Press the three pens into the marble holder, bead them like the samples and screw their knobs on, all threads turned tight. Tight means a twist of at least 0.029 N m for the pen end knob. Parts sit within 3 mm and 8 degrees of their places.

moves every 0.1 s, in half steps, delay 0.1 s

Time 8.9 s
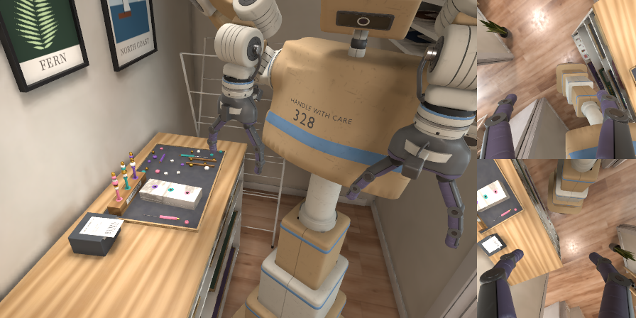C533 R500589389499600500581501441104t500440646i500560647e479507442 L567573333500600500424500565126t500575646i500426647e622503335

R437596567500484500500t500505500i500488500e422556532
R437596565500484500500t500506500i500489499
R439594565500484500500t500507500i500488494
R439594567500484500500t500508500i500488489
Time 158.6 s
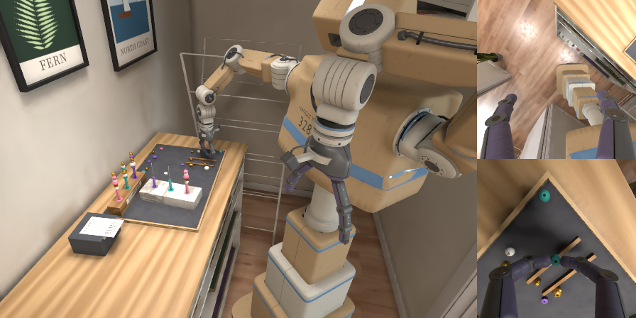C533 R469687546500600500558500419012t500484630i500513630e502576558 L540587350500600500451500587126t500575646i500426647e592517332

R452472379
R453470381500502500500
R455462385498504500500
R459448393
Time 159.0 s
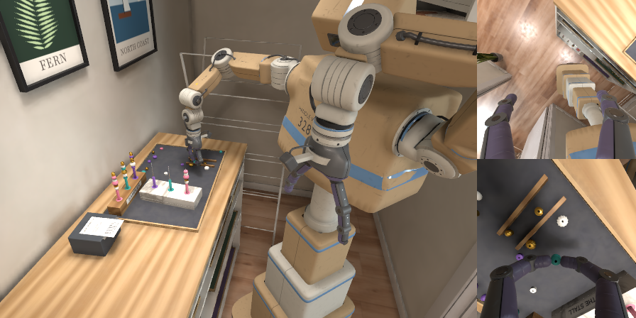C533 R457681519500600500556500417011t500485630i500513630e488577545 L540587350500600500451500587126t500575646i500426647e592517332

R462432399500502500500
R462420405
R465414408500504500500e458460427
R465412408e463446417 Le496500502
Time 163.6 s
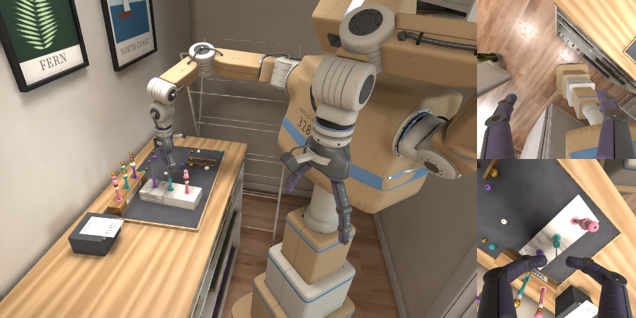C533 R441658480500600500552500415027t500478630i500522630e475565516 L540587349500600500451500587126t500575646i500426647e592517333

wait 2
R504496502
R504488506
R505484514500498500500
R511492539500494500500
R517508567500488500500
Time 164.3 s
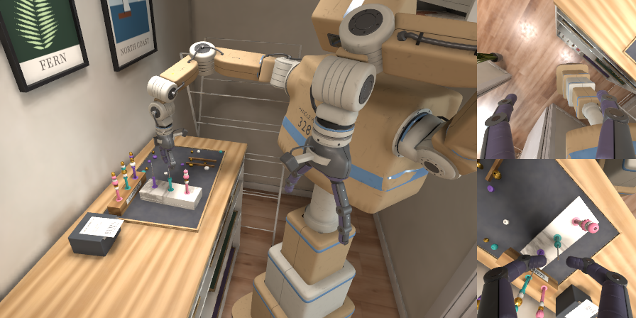C533 R441656482500600500553500415027t500478630i500522630e476564520 L540587349500600500451500587126t500575646i500426647e592517332

R521528595500484500500
R525544610500482500500
R526552620500482500500
R525552618500482500500
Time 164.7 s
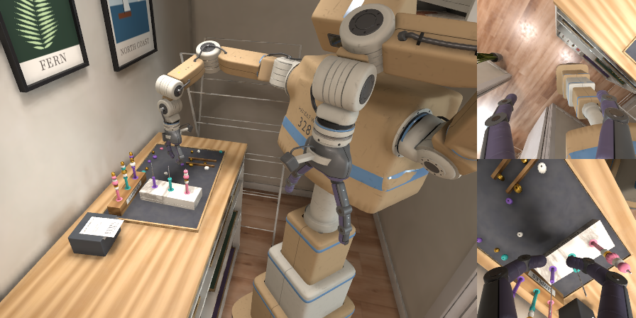C533 R446664504500600500563500423027t500478630i500522630e482568537 L540587350500600500451500587126t500575646i500426647e592517332

R527554618500482500500
R525550616500480502500
R526544620502480502500
R527538620502482500500
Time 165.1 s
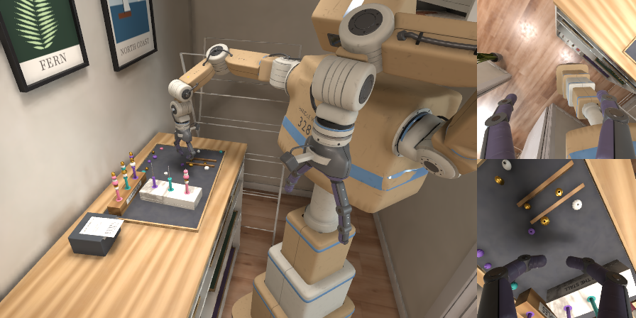C533 R451676531500600500574499433027t500478630i500522630e491573549 L540587350500600500451500587126t500575646i500426647e592517332

R527530620500482502500e537522535
R526524622500482502500
R523520611500484502500
R521520593500486502500
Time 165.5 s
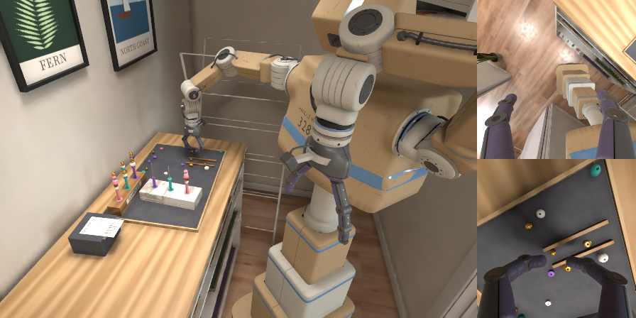C533 R456684557501600500582499443027t500478630i500522630e498577555 L540587350500600500451500587126t500575646i500426647e592517332

R517518561502490500500
R508514527502494500500
hold
hold
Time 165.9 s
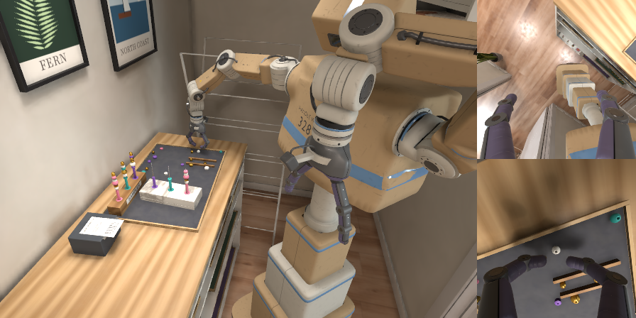C533 R458688569501600500586499449027t500478630i500522630e498579555 L540587350500600500451500587126t500575646i500426647e592517332

R504496500
hold
R502498500
R502506498
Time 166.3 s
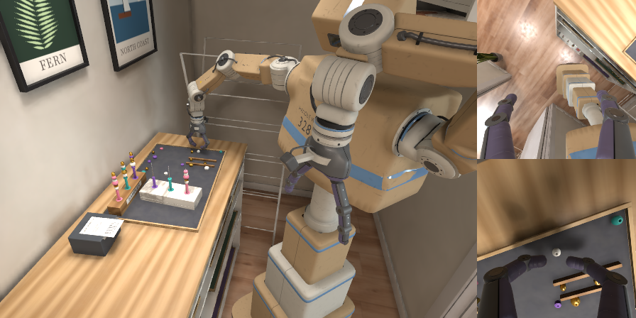C533 R458688569501600500586500449027t500478630i500522630e498579555 L540587350500600500451500587126t500575646i500426647e592517332

R502516498
R504524498
R504526498
R504520500
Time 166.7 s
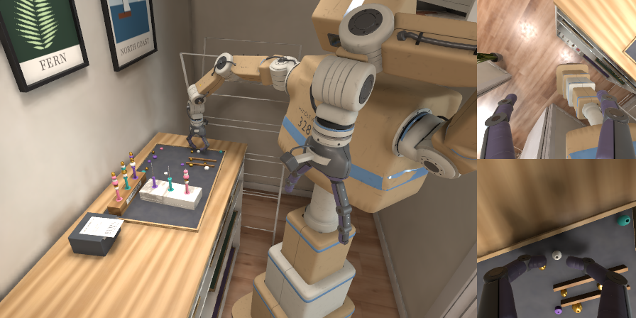C533 R458693569501600500586499449027t500478630i500522630e496583552 L540587350500600500451500587126t500575646i500426647e592517332

R502512500
R502504498
hold
hold
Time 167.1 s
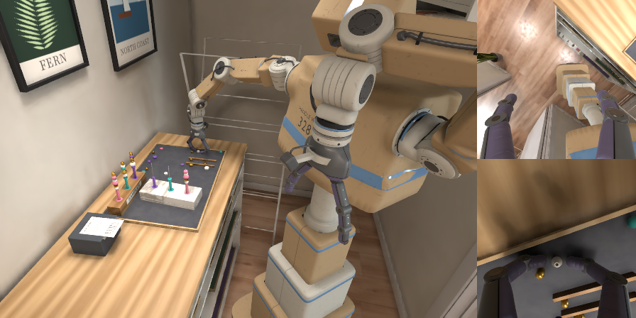C533 R458696569501600500586500449027t500478630i500522630e495585551 L540587350500600500451500587126t500575646i500426647e592517332

Rt500505501i500496501
hold
Rt500505500i500495500
Rt500503500i500495500
Rt500502500i500495500
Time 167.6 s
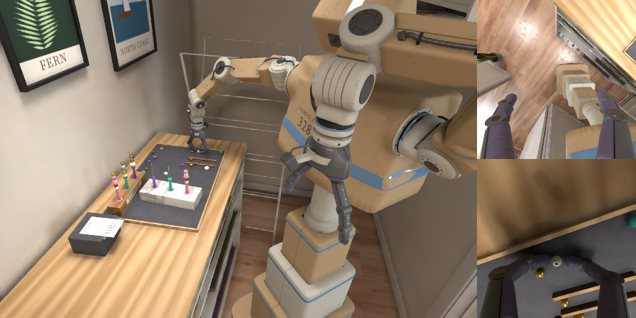C533 R458696569500600500586500449019t500482630i500518631e495584551 L540587349500600500451500587126t500575646i500426647e592517332

Rt500502500i500495500
Rt500503500i500495500
Rt500504500i500495500
Rt500500499i500498499
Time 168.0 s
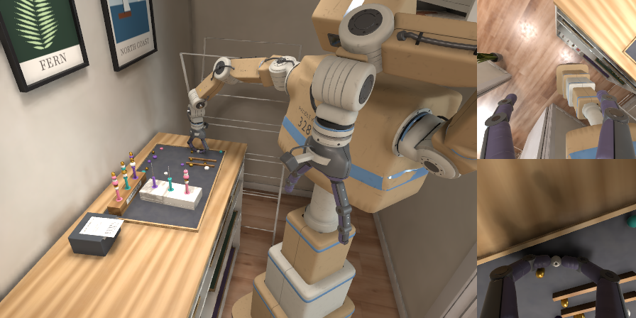C533 R458696569500600500586500449013t500484630i500514631e495584551 L540587350500600500451500587126t500575646i500426647e592517332

Rt500501498i500496497
R502492500
R502480500t500503499i500495498
R495462490500502502500i500496499
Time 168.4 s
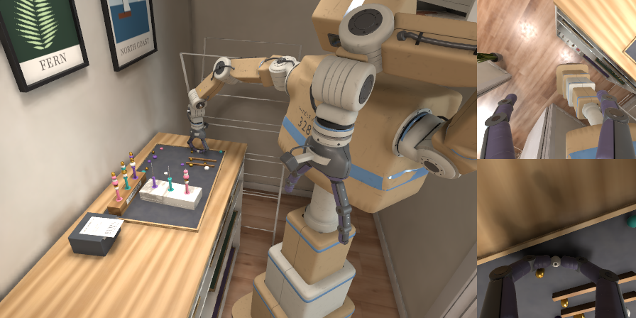C533 R458695569501600500586500449012t500484629i500513630e495583552 L540587350500600500451500587126t500575646i500426647e592517333

R482440475500506500500
R465422459500510500500
R445412442500514500500
R438408427500516498500
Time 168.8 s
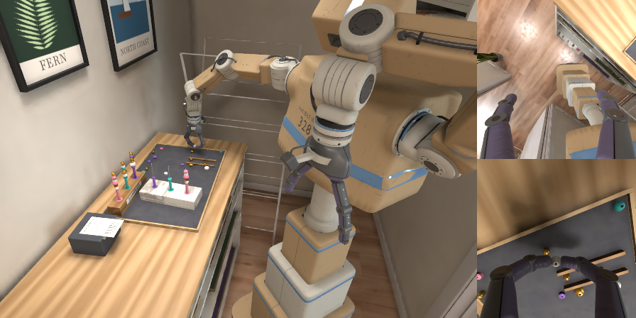C533 R452682563499600500583501444011t500485630i500513630e495576553 L540587350500600500451500587126t500575646i500426647e592517332

R443412416500518498500
R458426403500518500500
R477440385500518500500
R492452372500518498500
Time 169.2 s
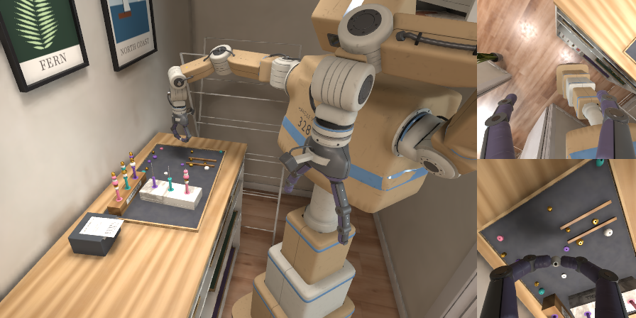C533 R440665543499600500575500433011t500485630i500513630e489571547 L540587350500600500451500587126t500575646i500426647e592517332

R504462367500518498500
R505466361500518500500e464480449
R507466361500518500500e461476437
R507466363498518498500e460470423
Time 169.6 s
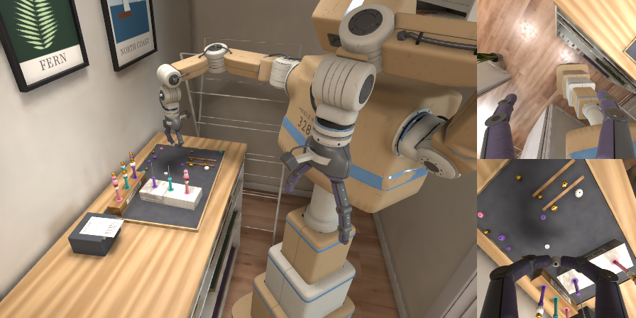C533 R440657514499600501565501424011t500485630i500513631e482567537 L540587350500600500451500587126t500575646i500426647e592517332

R507468365498518498500e461470411
R507474379500518500500e469474416
R507486405500514500500e478486429
R505496437498508500500e486498449
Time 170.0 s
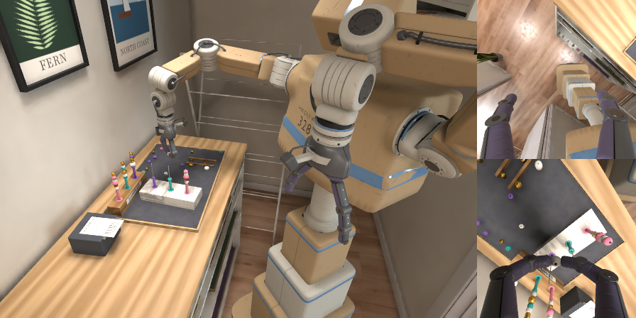C533 R441652486500600501555501416011t500485630i500513631e476562520 L540587349500600500451500587126t500575646i500426647e592517333

R504506472e494496470
R506508494e497498484
Re497502492
hold
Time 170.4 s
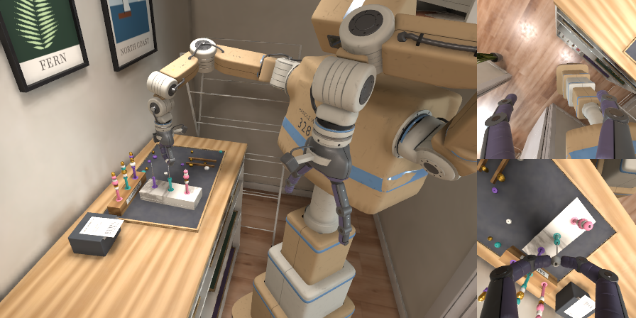C533 R441653480500600500553500415011t500485630i500513631e475561516 L540587349500600500451500587126t500575646i500426647e592517332

R502498500
hold
R504500500
R504506500
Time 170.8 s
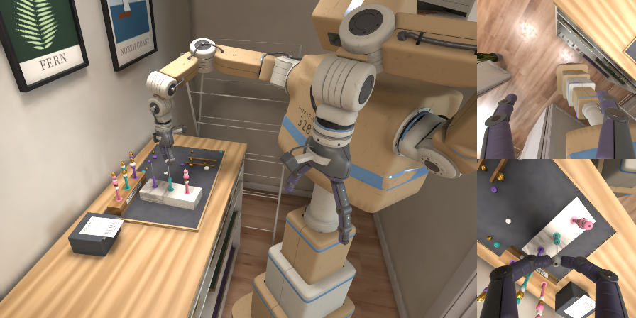C533 R441653480500600500553500415011t500485630i500513631e475562516 L540587349500600500451500587126t500575646i500426647e592517332

R504510500
R504510500
R504510500
R504508500
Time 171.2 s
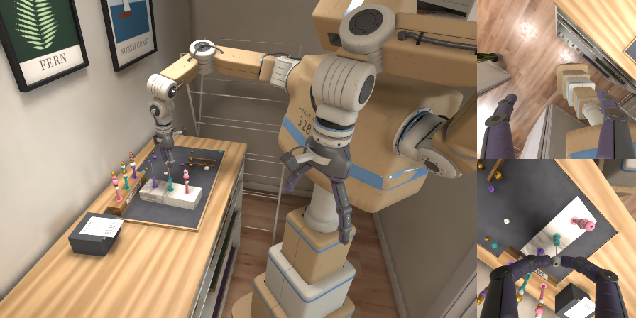C533 R441656480500600500553500415011t500485630i500513631e475563516 L540587349500600500451500587126t500575646i500426647e592517332

R504506500500502500500
R504506500
R504504500
hold
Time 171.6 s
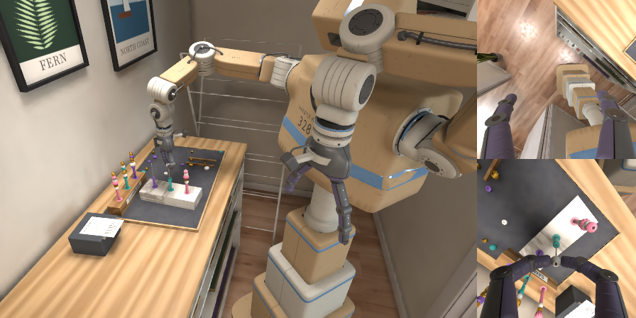C533 R441658480500600500552500415011t500485630i500513631e474564516 L540587349500600500451500587126t500575646i500426647e592517332

hold
hold
Rt500501500i500498499
Rt500499500i500499500
Rt500498500i500502500
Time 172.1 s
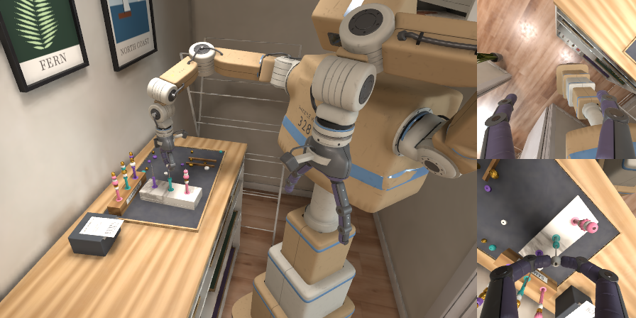C533 R441658480500600500552500415011t500485630i500513631e474564516 L540587349500600500451500587126t500575646i500426647e592517332

Rt500496500i500504500
Rt500495500i500507500
Rt500497500
hold
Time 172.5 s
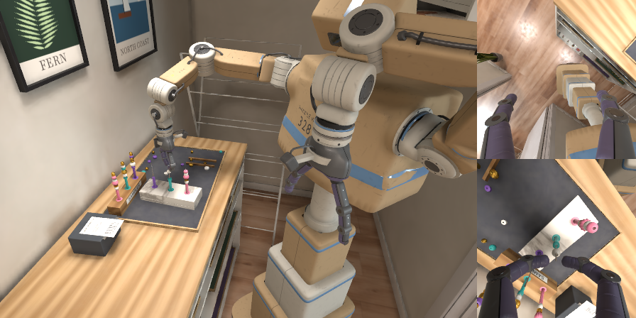C533 R441658480500600500552500415019t500480630i500516631e474564516 L540587349500600500451500587126t500575646i500426647e592517332

hold
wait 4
R502492504
R505486508
R508492521502498502500
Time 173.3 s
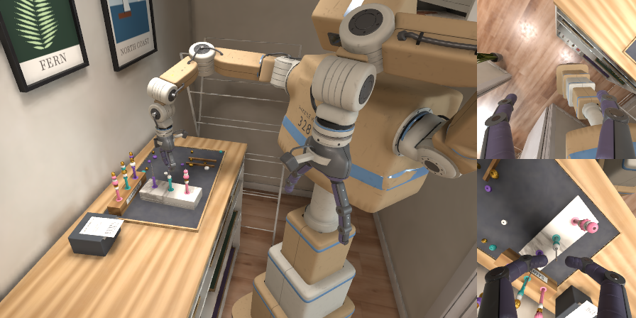C533 R441657480500600500552500415024t500479630i500520631e475564517 L540587349500600500451500587126t500575646i500426647e592517332

R512508545504496504500
R518532573508496503500
R521556593508496505500
R522572603509496507500
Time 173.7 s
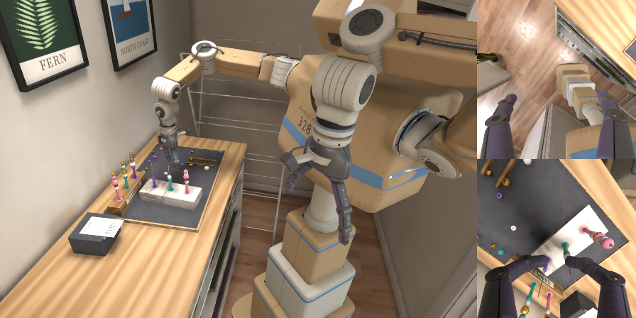C533 R443660490498600503554504416024t500479630i500520631e476565523 L540587349500600500451500587126t500575646i500426647e592517332

R524574604511496507500
R525566610511496507500e531542558
R525550610509494507500e539536565
R525538610509494507500
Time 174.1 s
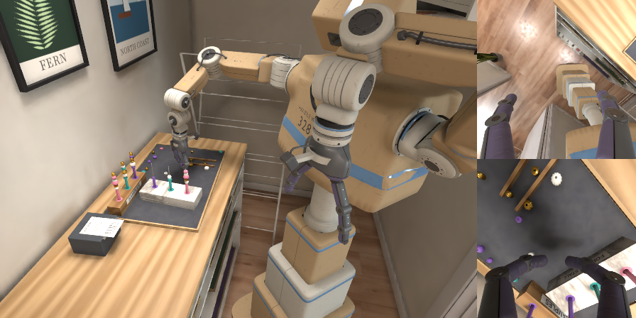C533 R448678517493599511556513419024t500479630i500520631e485575540 L540587350500600500451500587126t500575646i500426647e592517333

R522528599509496507500
R518522575506498506500
R511516541504500504500
R505508516502500502500
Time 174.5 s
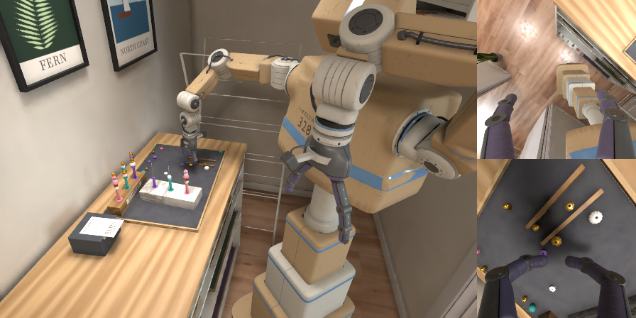C533 R452685536488598516558520421024t500479630i500520631e491577548 L540587350500600500451500587126t500575646i500426647e592517333

R502502504
hold
R504496500
hold
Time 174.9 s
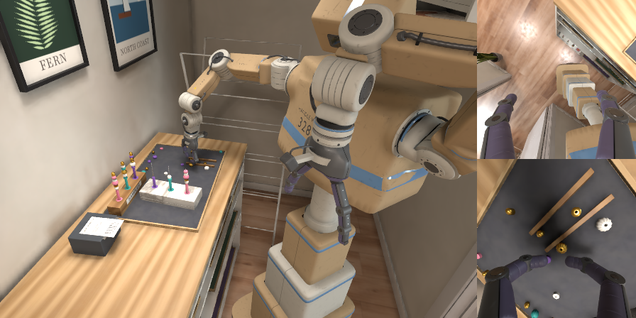C533 R452686537488598517558521421024t500479630i500520631e491577548 L540587349500600500451500587126t500575646i500426647e592517333

R508500501t500506500i500495500
R517510509
R525518514t500505500i500495500
R527520516t500503500i500495500
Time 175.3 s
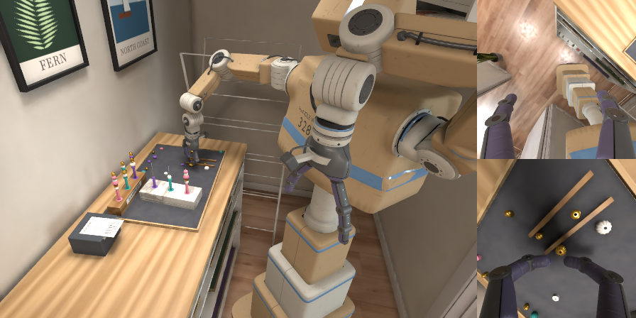C533 R454688539488598517558521421015t500484630i500516631e492578549 L540587350500600500451500587126t500575646i500426647e592517333

R521520512t500502500i500495500
R510518505t500503500i500495500
R502514498t500503500i500494500
R498508494t500504500i500494500
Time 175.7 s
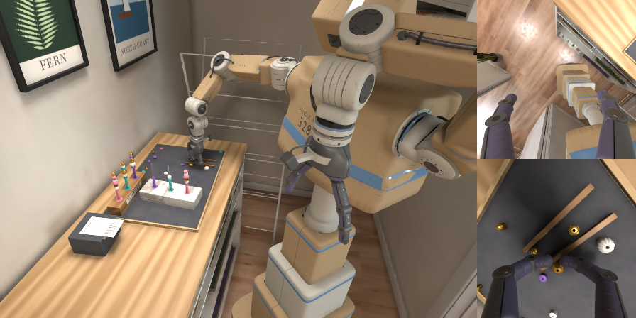C533 R457693541488598517558520421006t500488630i500510630e492580549 L540587350500600500451500587126t500575646i500426647e592517333

R494502494t500504500i500496501
R492502497t500504500i500497501
R492500495t500504500
R487502491t500502500i500501501
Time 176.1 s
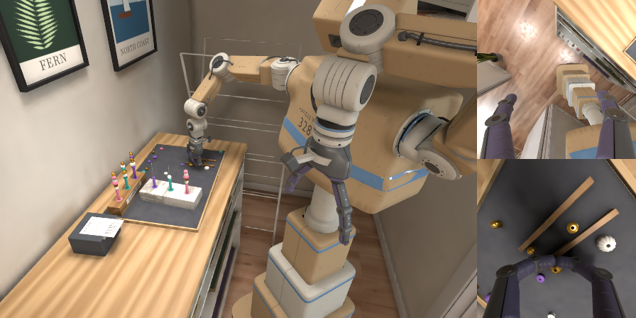C533 R456693540488598517558521421000t500492630i500506629e491581548 L540587349500600500451500587126t500575646i500426647e592517333

R485504487t500501499i500498499
R485506487t500501499i500496499
R489502491
R498490498
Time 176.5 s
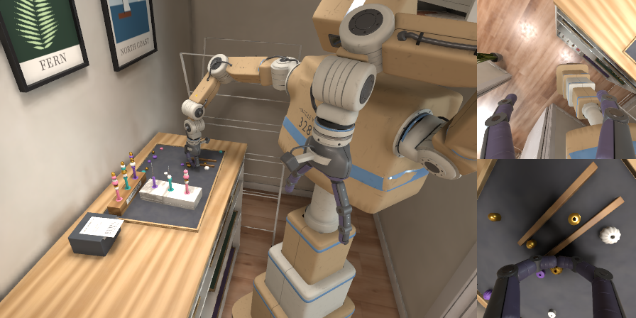C533 R453694538488598517558521421000t500493628i500506630e489582545 L540587349500600500451500587126t500575646i500426647e592517333

R496478496
R485470489
R478466482t500502499
R480470479
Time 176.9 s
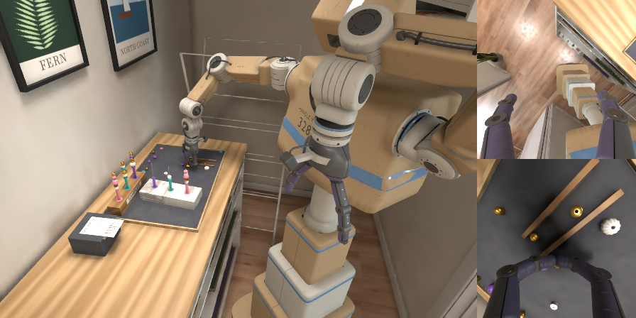C533 R450690536488598517558520421000t500492630i500505630e489580545 L540587350500600500451500587126t500575646i500426647e592517333

R485478485
hold
Ri500498499
R504496500
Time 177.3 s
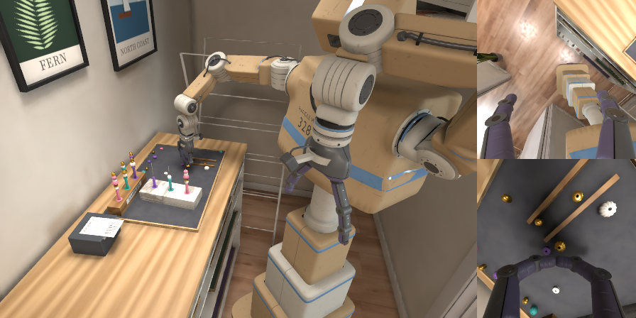C533 R447687534488598517558520421000t500492630i500505630e488579544 L540587349500600500451500587126t500575646i500426647e592517333

hold
R504496500500492500500t500500499i500500499
R504496500498480498500t500493501i500508500
R504494502494462494500t500485502i500516501
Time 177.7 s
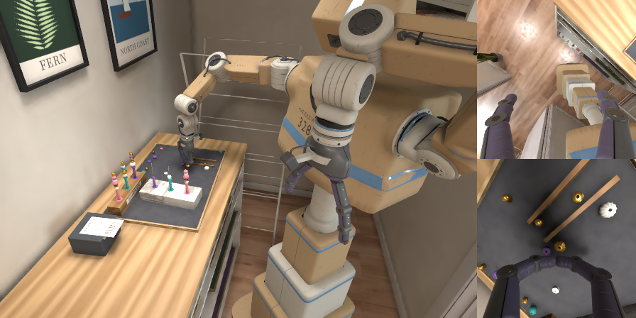C533 R448687534488598516562520424000t500491630i500506630e488579545 L540587350500600500451500587126t500575646i500426647e592517333

R506492506491440491500t500484501i500518501
R508492505491422487500
R508492505493414485500
R506494504495418484500
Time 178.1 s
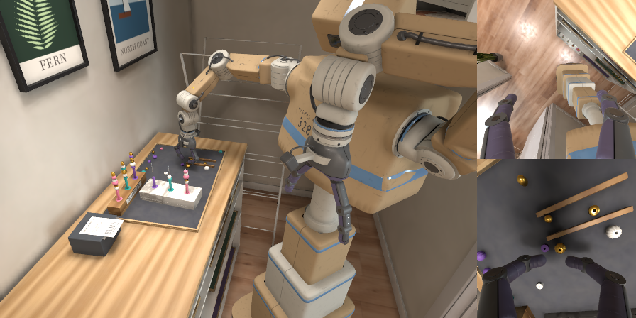C533 R449686535491600504592510461032t500475631i500523631e491577548 L540587350500600500451500587126t500575646i500426647e592517333

R506500502497428486500t500500499
R506504502499446490500
R504508502500468494500
R502506500500486498500
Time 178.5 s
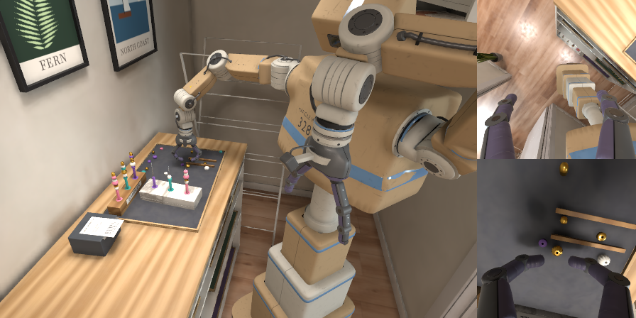C533 R449687535500600500600500508034t500475630i500525631e488578545 L540587349500600500451500587126t500575646i500426647e592517333

R504502500
hold
R504496500
hold
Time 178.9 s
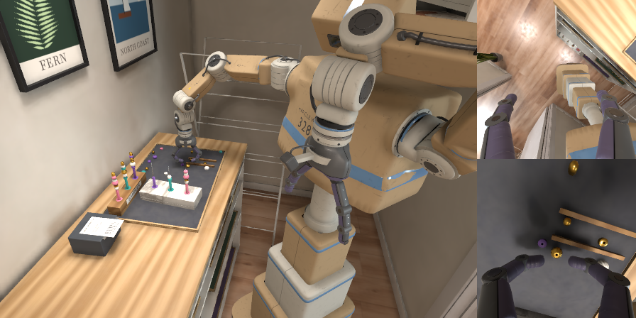C533 R450688535500600500599500511034t500475630i500525631e488579544 L540587350500600500451500587126t500575646i500426647e592517333

R502502500
R504510498
R504518498
R502524498
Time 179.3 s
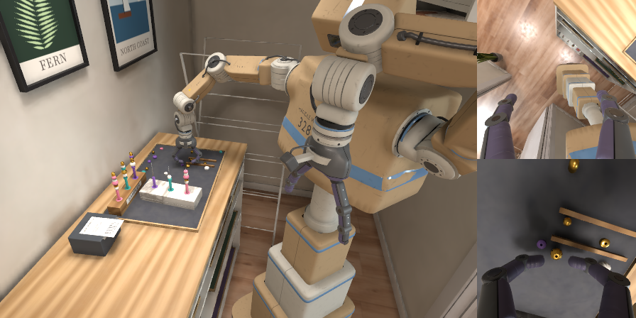C533 R450691535500600500599500511034t500475630i500525631e487580543 L540587350500600500451500587126t500575646i500426647e592517333

R502524500
R504518500
R504508498
hold
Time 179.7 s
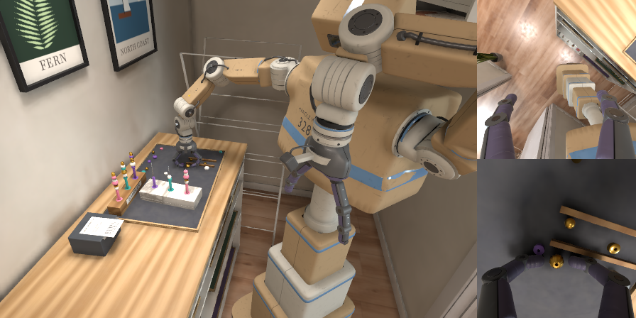C533 R450696535500600500599500511033t500475630i500525630e486583541 L540587350500600500451500587126t500575646i500426647e592517333

R502498500
R502498500
hold
Rt500505500i500495500
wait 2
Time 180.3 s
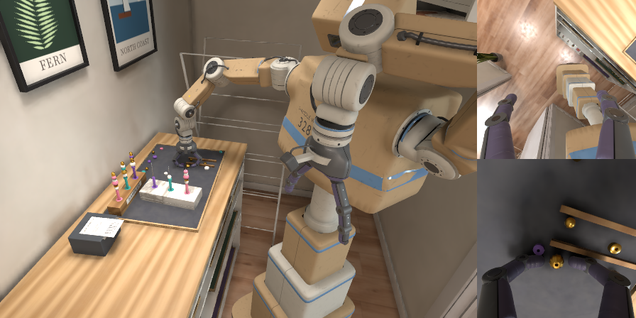C533 R450696535500600500599500511029t500477630i500523630e486583541 L540587350500600500451500587126t500575646i500426647e592517333

Rt500502500i500495500
Rt500502500
Rt500497500i500495500
Ri500495500
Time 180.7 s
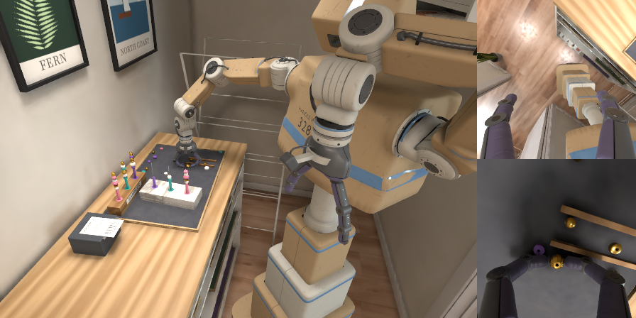C533 R449696535500600500599500511022t500480630i500518630e486583541 L540587350500600500451500587126t500575646i500426647e592517333

hold
Ri500495501
hold
Ri500495500
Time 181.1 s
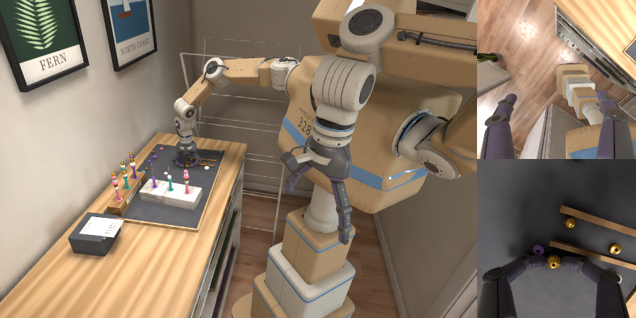C533 R450696535500600500599500511020t500477629i500514631e486583541 L540587350500600500451500587126t500575646i500426647e592517333

Ri500495500
Ri500495500
Rt500505500i500498499
Rt500506499i500497498
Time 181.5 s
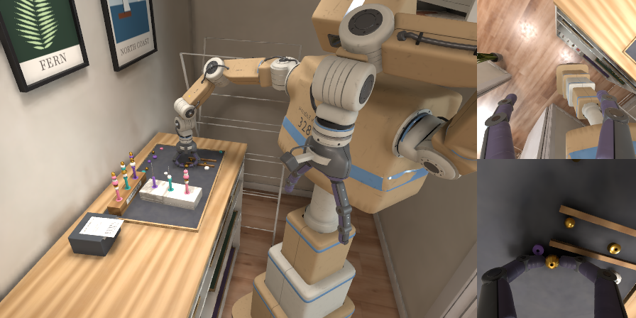C533 R450696535500600500599500511018t500476630i500511631e486583541 L540587350500600500451500587126t500575646i500426647e592517333

hold
R504492500t500504499i500495498
R504484500
R508466493500504500500
